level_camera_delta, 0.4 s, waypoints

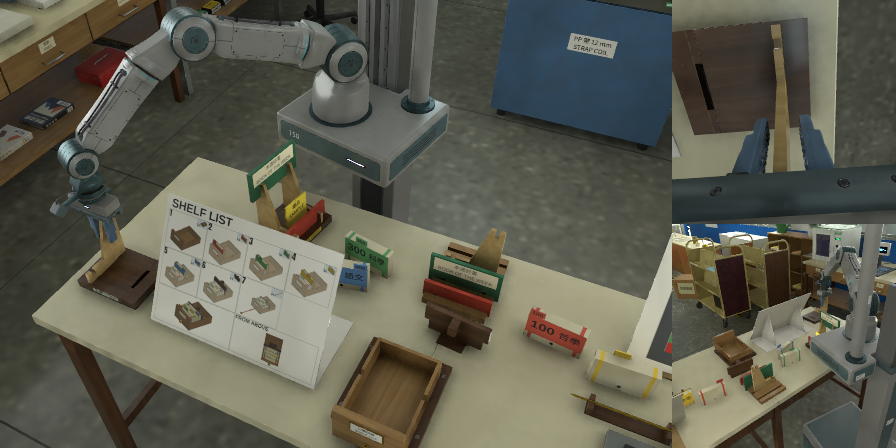R -560 1064 1087, 0 100 -1, -89 1 45, 28. Base. Camera 1930, -1 69 72, 100 2 0

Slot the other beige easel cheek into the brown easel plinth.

R500490501 B500500500
